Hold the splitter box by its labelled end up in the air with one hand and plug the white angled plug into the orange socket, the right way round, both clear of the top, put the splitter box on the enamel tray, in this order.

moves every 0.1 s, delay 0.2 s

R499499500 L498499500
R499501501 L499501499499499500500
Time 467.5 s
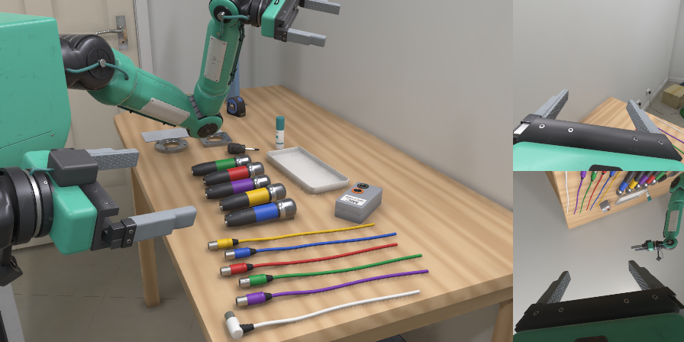C524 R476558373571519567437477574110e364596303 L540532503594516471467541415110e463599566

R500505502499501501497 L500504499499497501500
R502510504497501503500 L501510498498494502500
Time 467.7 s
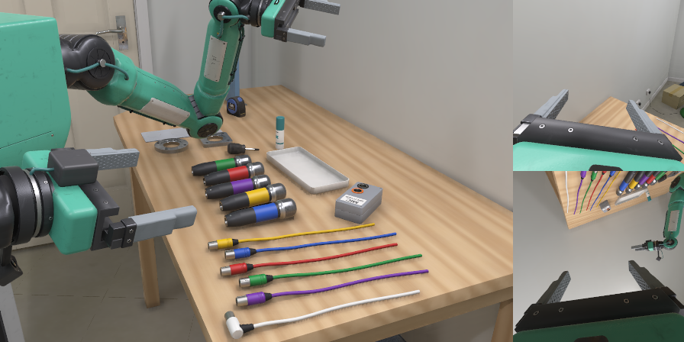C524 R476558373571519567437477574110e364596303 L540532503594516471467541415110e463599566

R504514506495501504497 L502516496496491503500
R506519508494502506500 L503522495494488504500
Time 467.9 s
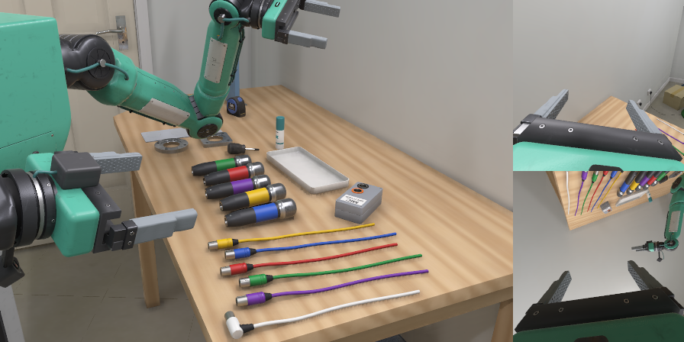C524 R476560374571521567438477574107e364596303 L540534503595517474470539413110e463599566

R507523509493503507497 L503526494493486506497
R508525510493503507500 L504528494493486506500
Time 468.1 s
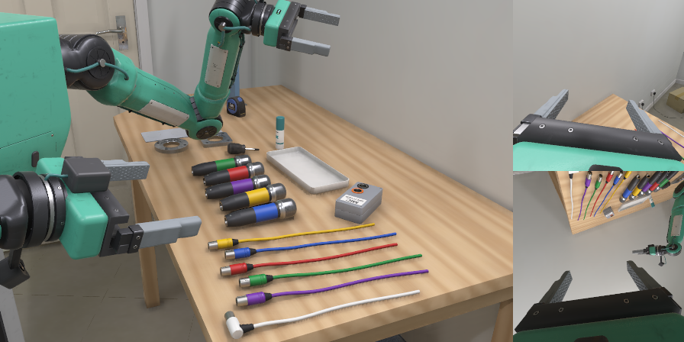C524 R477564375571527565439477576104e365595303 L541538502596519481476535410110e463599566

R508525511493503507496 L504528494493485506500
R507524510493503507500 L503528493494485506500e512486501
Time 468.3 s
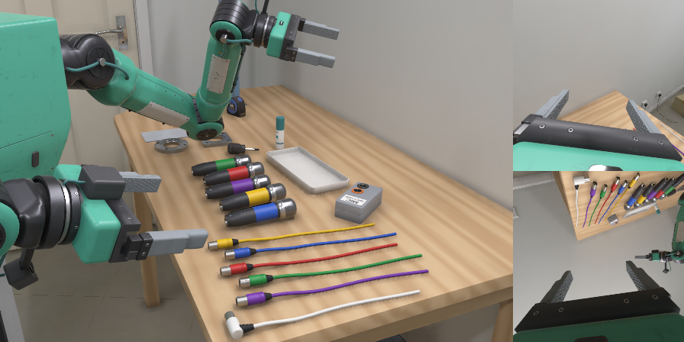C524 R479570377571534562442478579101e368594303 L542545500597523491484529406107e464600564

R506523510493503507500 L503526493494486506500e510455522
R506523509493503507497 L503527493494487506500e512436527
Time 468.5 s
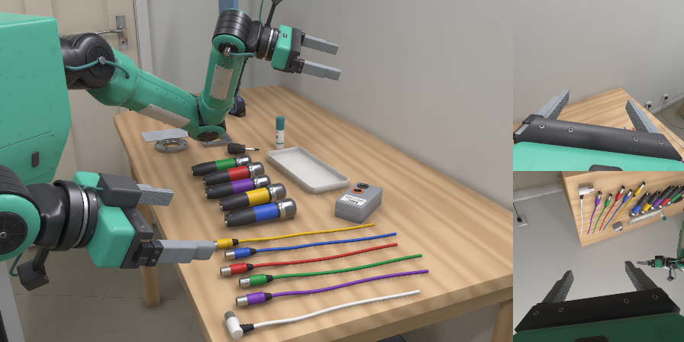C524 R482575380570541558445480581097e371594304 L543552499596527501494524403107e466600563

R506524510493502507500 L502528494493486506500e517444514
R507525509493502507497 L502529494493485506500e522464497
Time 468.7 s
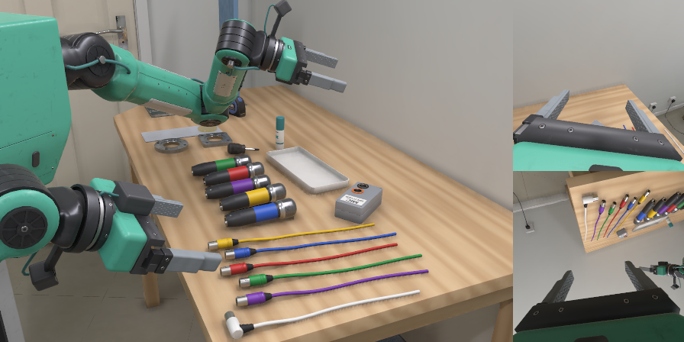C524 R483580382569548554448481583094e374594305 L544558497595531510504519402107e468591567

R508525509493503507500 L503530493493485506500e523482487
R508525510493503507497 L503530493493486507500e522496481
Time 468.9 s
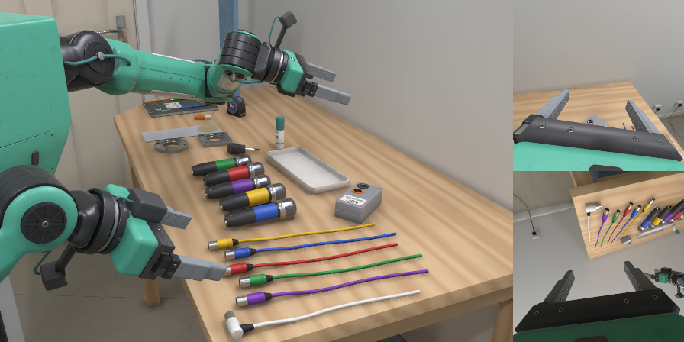C524 R485586384567554550450483585091e378594306 L545564496592535519515515402107e472578570

R507524510492503507500 L502529492493486507500e521506477
R506524510492503507497 L501529491493486506497e519515474
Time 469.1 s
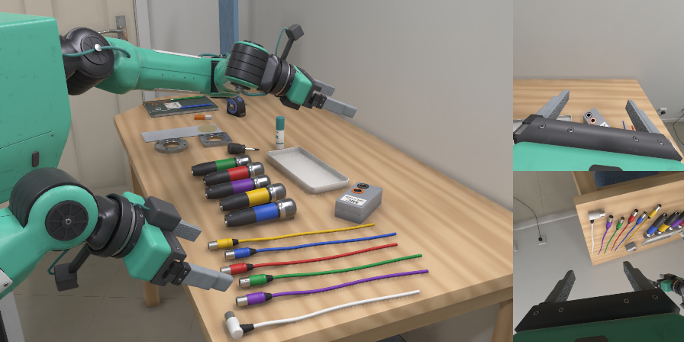C524 R487592386565560546453485587088e382594308 L546571495587541528526510404107e477573568

R506524510493503507500 L501530491493485506500e517517473
R506524509493503507497 L501529491494486506500e517506476
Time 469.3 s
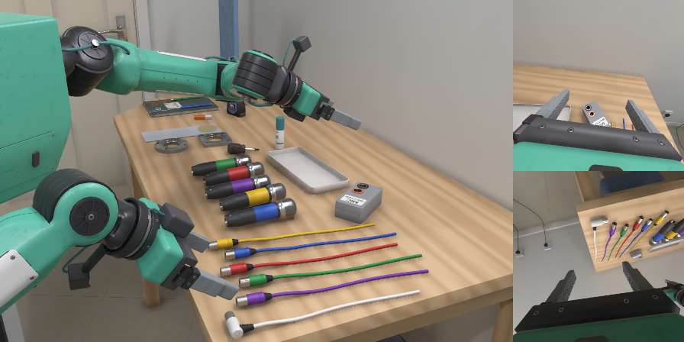C524 R489597389563567540456488589085e387595310 L547578493581546535536506407106e481574563

R506521508494503507500 L501526491494487506500e518486484
R505520508494502507496 L501524492494487505500e518473489
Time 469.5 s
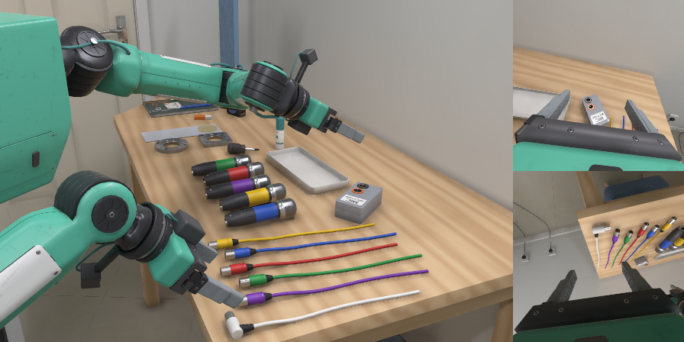C524 R491603391560572535459490591082e391595313 L547585491575552541546504411104e485578558

R505521509493502506500 L501525492494487505500e517474487
R506522509493503506497 L500528492493486506497e516482482
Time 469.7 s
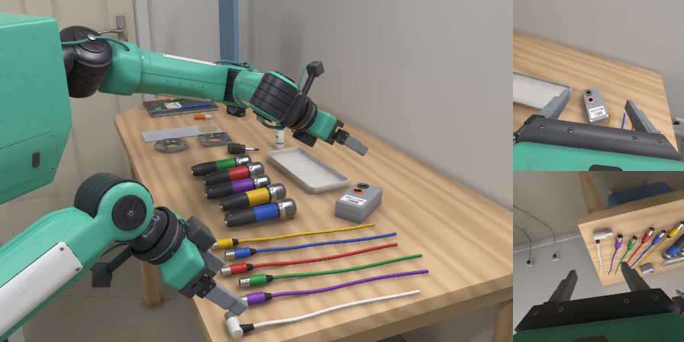C524 R492607392557576531461492592082e395595315 L548590490570556545553502415104e489575554

R506521508494503506500 L500529491493485507500e514493481
R505518507495502506500 L501528491493486506497e512501479
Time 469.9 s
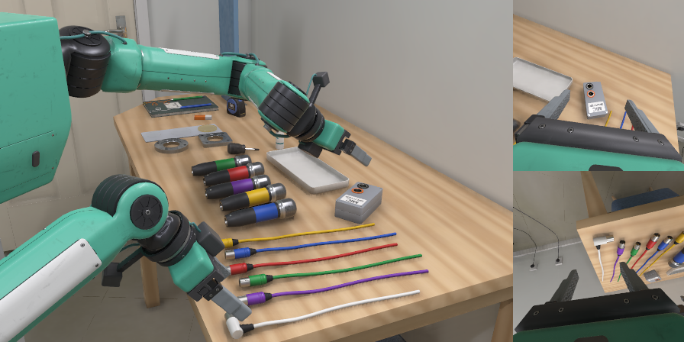C524 R494613395553581525463495593075e399595318 L549597488561562550564500423104e492569551

R502512505496501504500 L500525491494488505500e509504483
R500507503497501502500 L500521492495489505500e507505486
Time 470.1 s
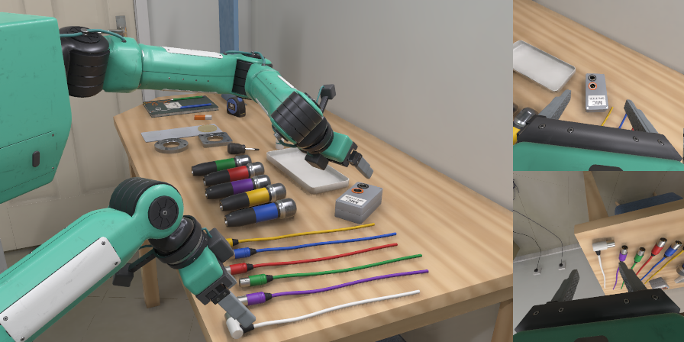C524 R496618397550584520465498594075e403595321 L549604486551567554572500431100e496567547

R500502501 L499515494496492503500e506501488
L499509496497495502500e504499493
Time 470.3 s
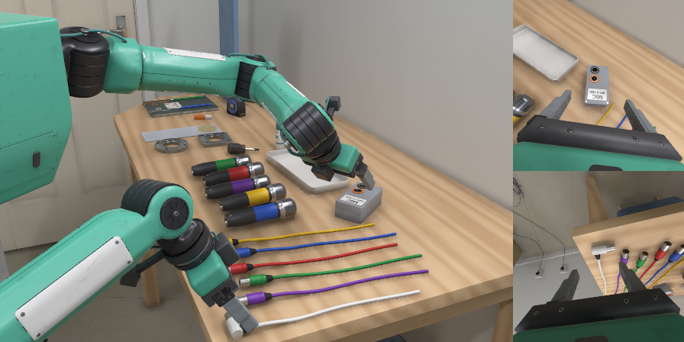C524 R496620398548586518466500594075e405595323 L549610485544571555578500438100e497568544

Le502500496
R498499500
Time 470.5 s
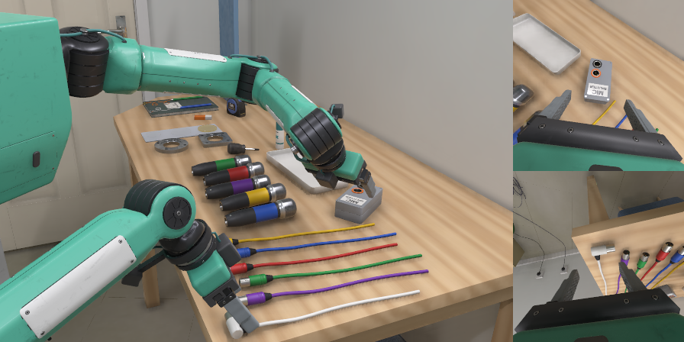C524 R497621398547587517466500594075e406595324 L549613483539573556582500443100e499568541

hold
L499499500
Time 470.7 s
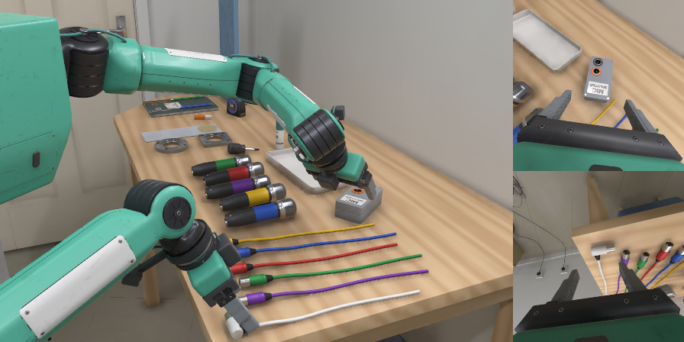C524 R496621398547586517466500594075e406595324 L549614483538574555583500444100e499568541

L499499500
hold
L498498500
R498498499 L498497500
hold
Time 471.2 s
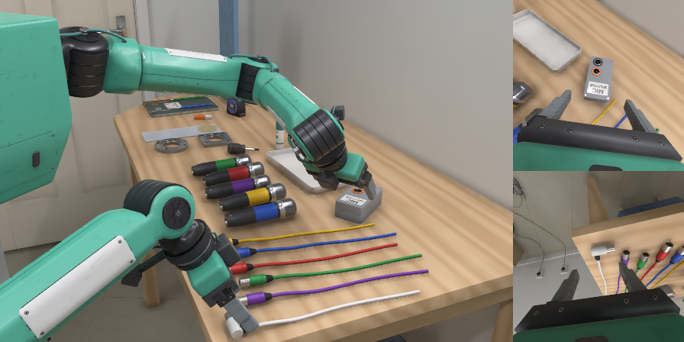C524 R496621398547586517466500594075e406595324 L549614483538574555582500443100e499568541

hold
hold
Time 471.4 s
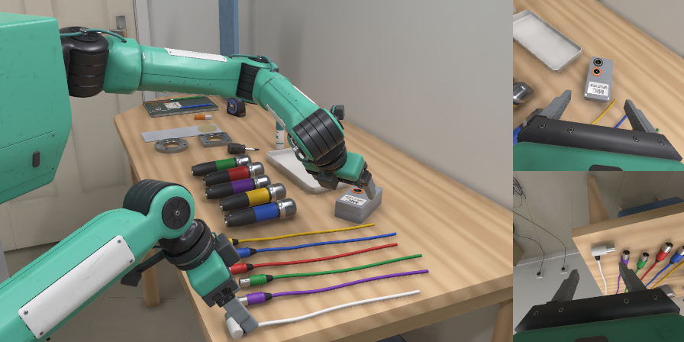C524 R496621398547586517466500594075e406595324 L549613483538574555582500443100e499568541

R499501500500500500495
R499503500500500500476 L498500500500500500497
R499505500 L499504501500500500497e501496500
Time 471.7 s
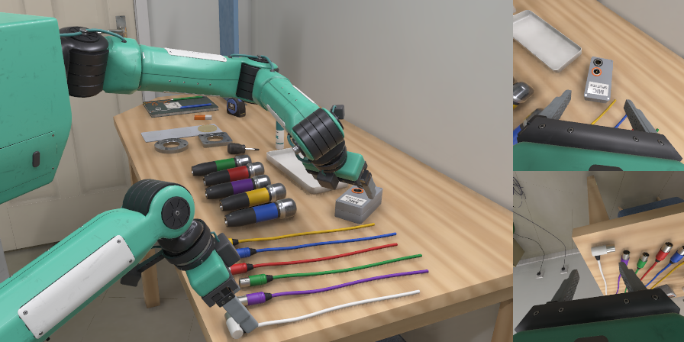C524 R496621398547586517466500594075e406595324 L549613483538574555582500443100e499568541

R499506500500500500482 L501510503500500500492e502491500
R499508501 L504518507e502491499
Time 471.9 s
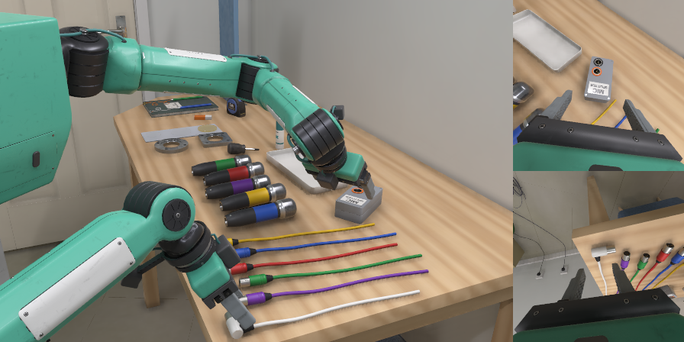C524 R496622398547587517466500594051e406596324 L549614483538574555582500443097e499568541

R500509501500499500496 L505524509e500497501
R501509501 L506524510500500500500e499503501
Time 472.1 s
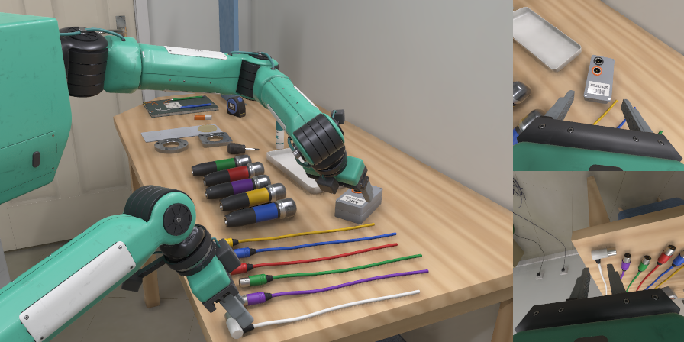C524 R496624398547587517466500594033e406596324 L550617484538574555582500443089e499566541

R502509500 L506520510
R503509501 L505515510
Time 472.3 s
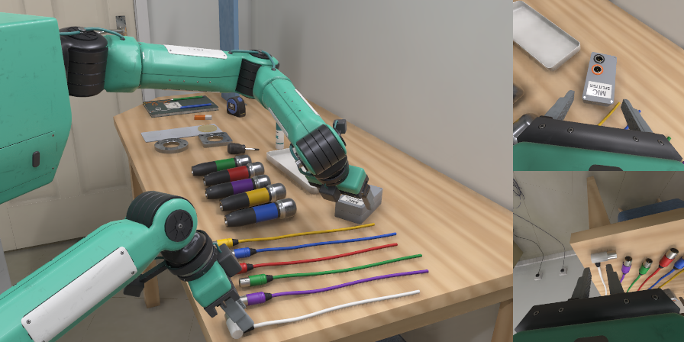C524 R497626398547587517466500594029e405597325 L552623487538574555582500443089e499565542

R503509501 L504511509
R502507501 L503508507500500500500
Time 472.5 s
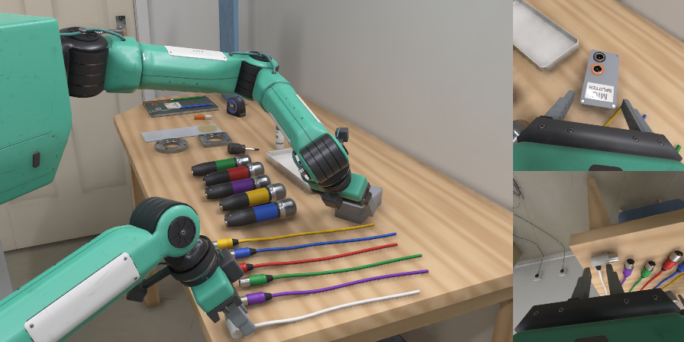C524 R497628398547587517466500594029e405598325 L553626489538574556582501443089e499566542

R501504500 L502504504
R500502500 L500501501
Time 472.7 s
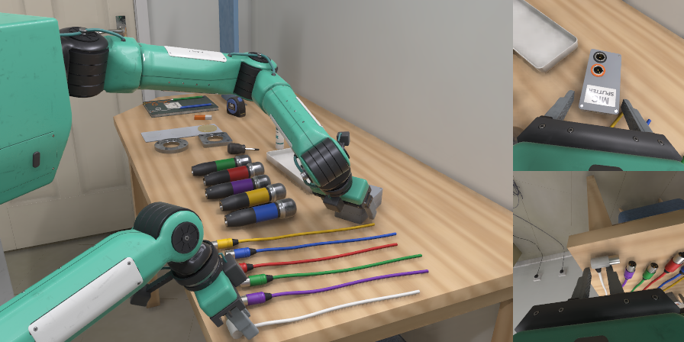C524 R498630399547587517466500594029e405599326 L554630491537574556582501443089e498567543

hold
hold
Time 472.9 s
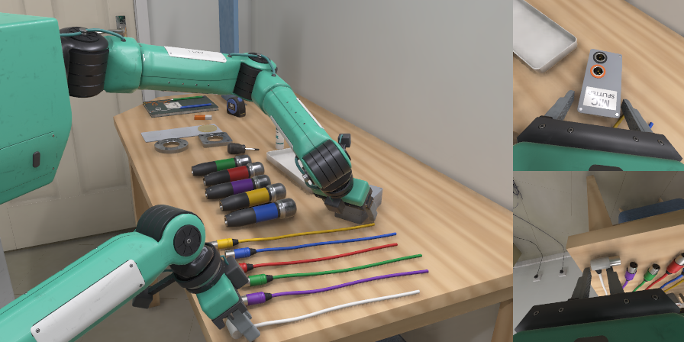C524 R499631399547587517466500594029e406599326 L555631492537574556582501443089e498567544

R498499500500500500472 L499498499500500500460
L499498499500500500460
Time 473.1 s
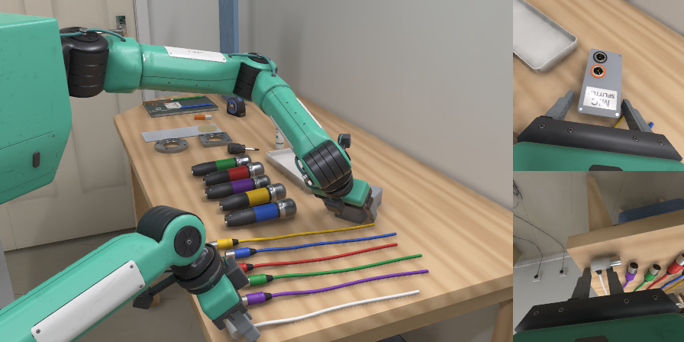C524 R499631399547587517466500594029e406600326 L555631492537574556582501443089e498567544

L499499500500500500460
L499499500500500500460
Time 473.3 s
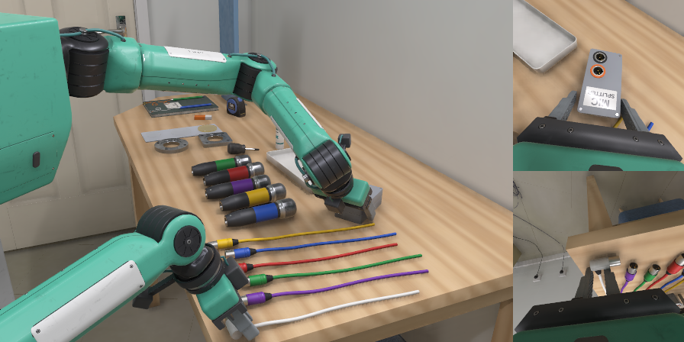C524 R499631399547587517466500594013e406600326 L555631492537574555582501443070e498567544

L499499500500500500490
L499499500500500500490
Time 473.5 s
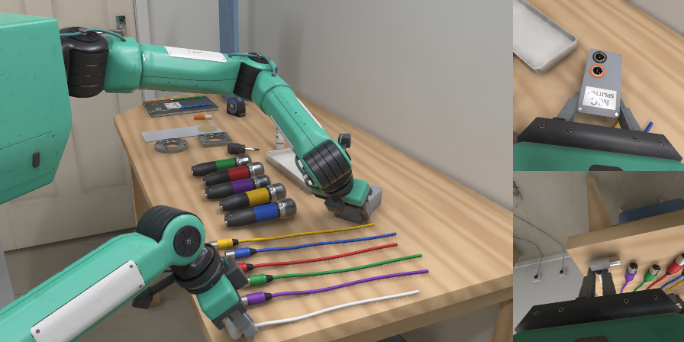C524 R499631399547587517466500594012e405600326 L555631492537574555582501443064e498567544

L499499500500500500490
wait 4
R499493500 L498493499
R499487500 L497487498
R499478500 L496477495
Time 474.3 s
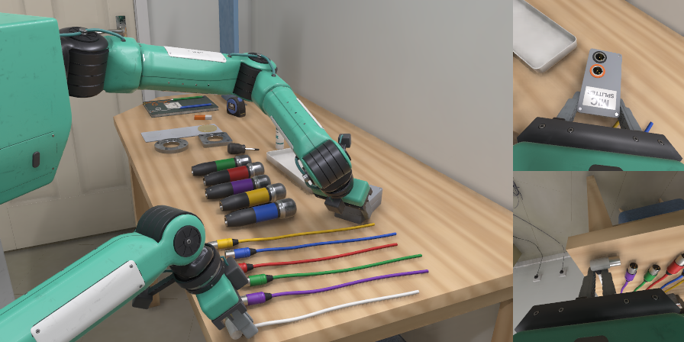C524 R499631399547587517466500594012e406600326 L555631492537574555582501443064e498567544

R498470500 L493469492500499500500
R497462501499498499500 L489464487499498502500
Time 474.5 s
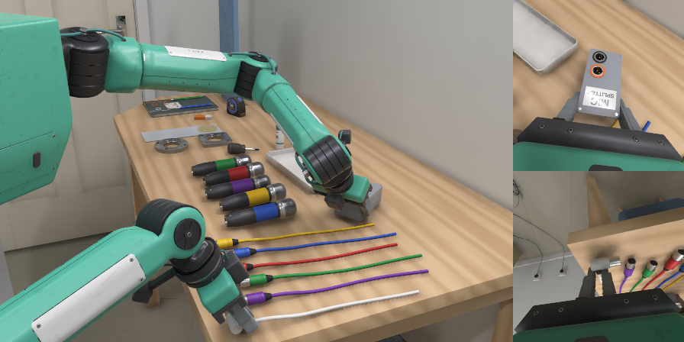C524 R499629399547587517466500594012e406599326 L554629491537575555582501443064e498566544

R495457503498496499500 L486461482497498504500e507488490
R492454505496494499500 L482461476495496506500e510479486
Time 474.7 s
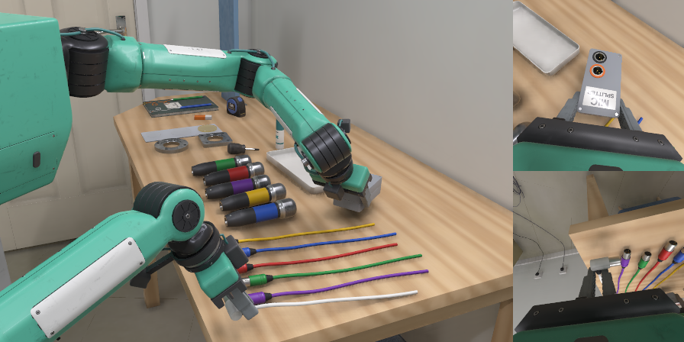C524 R499620399547587517465500594012e408596326 L553621489536575555583501444064e498565544

R489454507494492498500 L479462471494495508500e512473482
R487456509492489498500 L476465467493494510500e512470480
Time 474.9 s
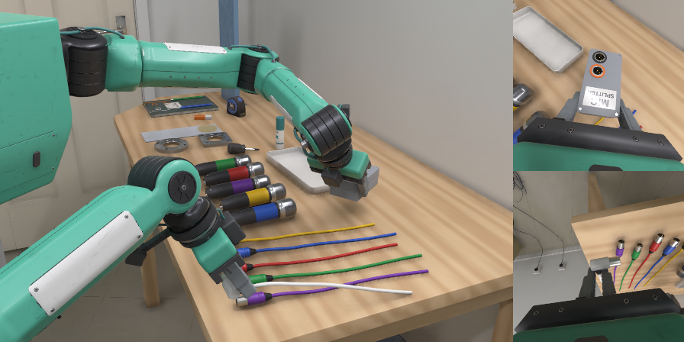C524 R498611400547587517462503592012e410591325 L550612484532579553584503446064e499562543

R485457510491487497500e510483501 L473467464491493511500e511467478
R484458512491486497500e513472501 L472467463491493512500e509465477
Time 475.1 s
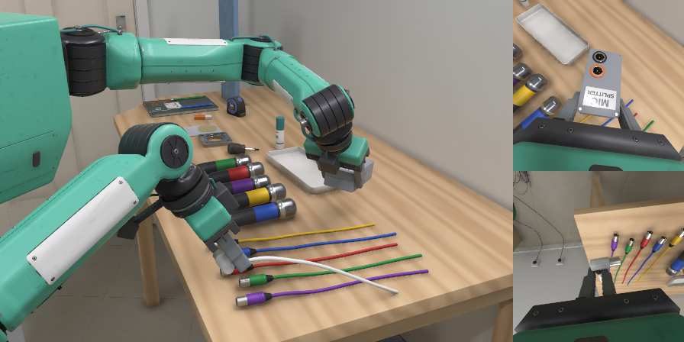C524 R496603401547587516457507590012e413585324 L546606480526582551586505449064e501556539

R484460513491486497500 L472467462491493512500e507464478
R483459512490485497500 L472467462490492512500e505464477
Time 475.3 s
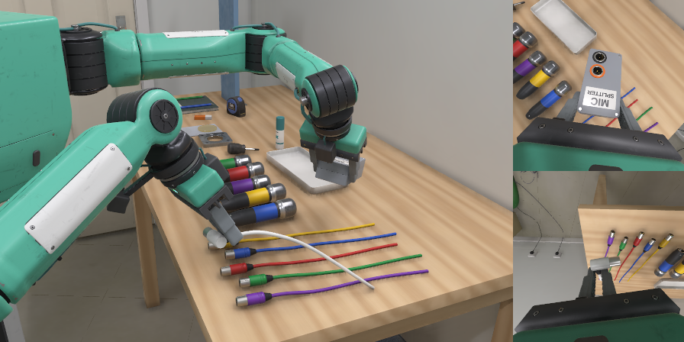C524 R492592404548587515447515583012e416580325 L539598469513589544588510454064e504549535

R483459512490485497500 L472466462490492513500e503464477
R483458513490485497500 L472465462490492513500e501463477
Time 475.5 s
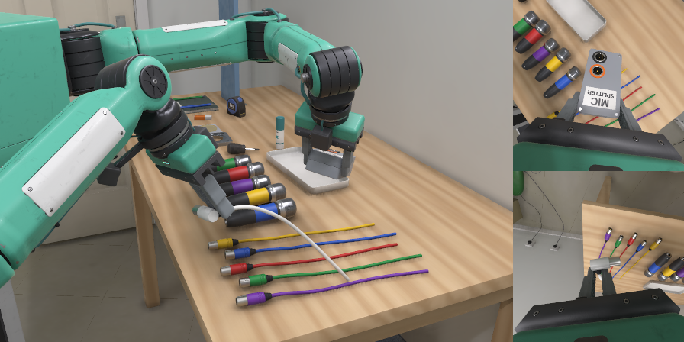C524 R489583407548587513438523575012e419572324 L533591461503592538589515458064e505541530

R483459512491486497500 L473464462490492512500e498462479
R483459512491486497500 L473464463490492512500e496464481
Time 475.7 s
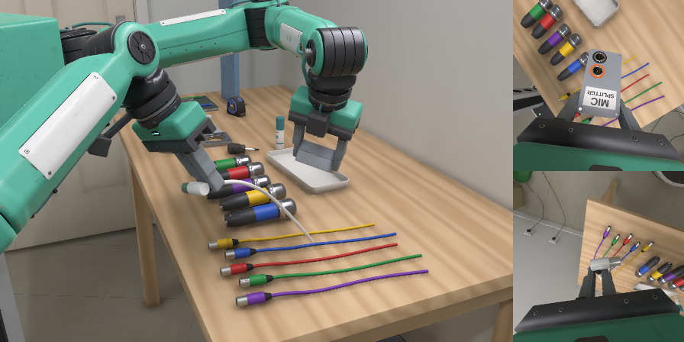C524 R486576409549587512432528568012e422565325 L529586455494594532590519461064e506533526

R483459512490485497500 L473463463490492512500e498476481
R484459513490485497500e502451503 L474463462490492512500e501489481
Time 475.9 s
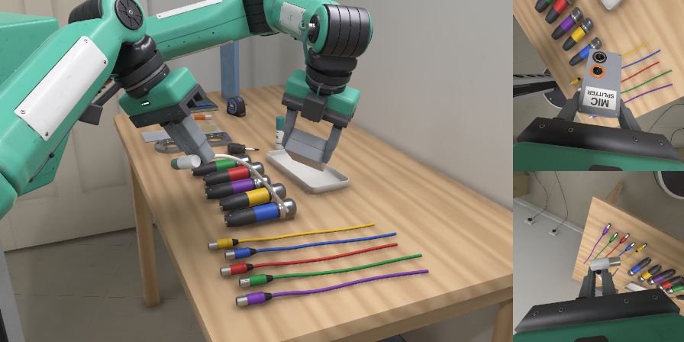C524 R482565412549586511425536555012e424557326 L522576444480596522590526466064e505525522

R485461513490485497500e499450503 L474464462490492513500e502494482
R488465512491485497500 L474464463490492513500e502495483
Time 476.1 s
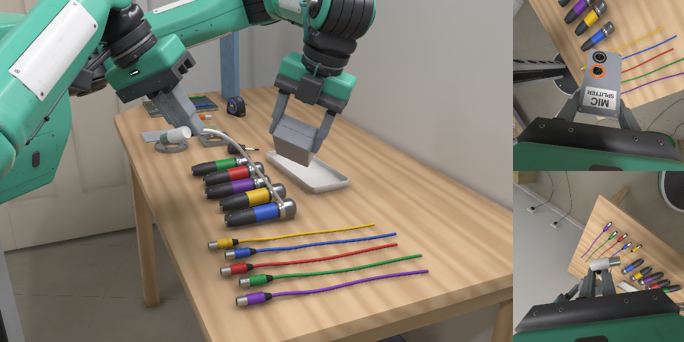C524 R478556415550586510420542543012e426549328 L516568436471595513589532469064e504519519

R492472513491485497500 L476465465490493511500e501495485
R499480514490486496500 L480470470492494510500
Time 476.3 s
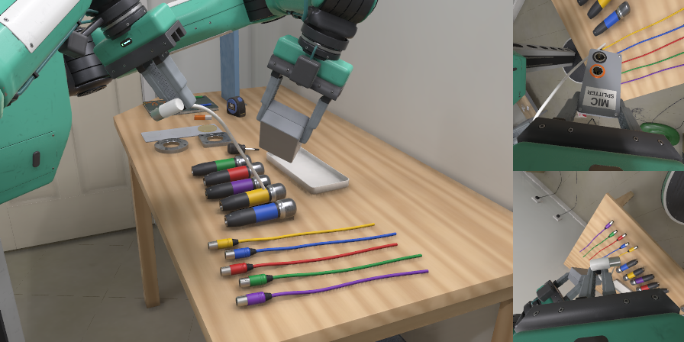C524 R476549417551586509417546533012e426537329 L512563430463593506588537471064e505517515

R505487515490486496500 L483476476494495508500
R510495515491485496500 L488483483495496506500
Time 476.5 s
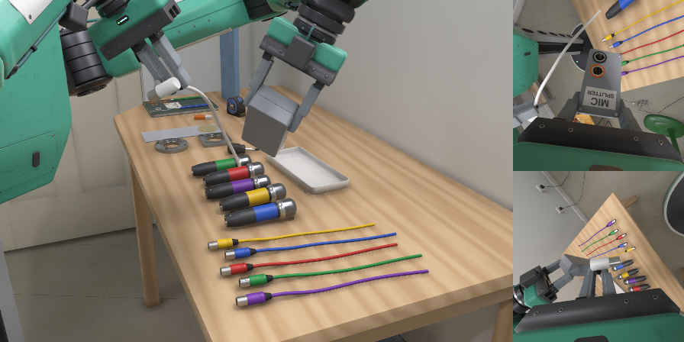C524 R475542421552585509415550517012e427532332 L506554421454588495586544473064e505516512

R514501515491485496500 L492488489497498504500
R516504516491486496500 L495493494498499502500
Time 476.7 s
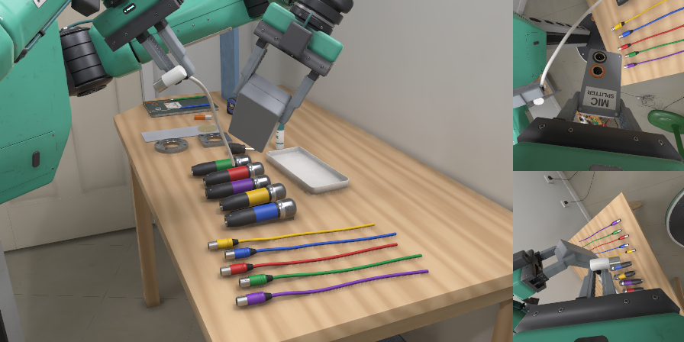C524 R477540424553584508415553503012e428528335 L503549416449585490584547474064e505515510

R516505516490486497500
R516505516490485497500
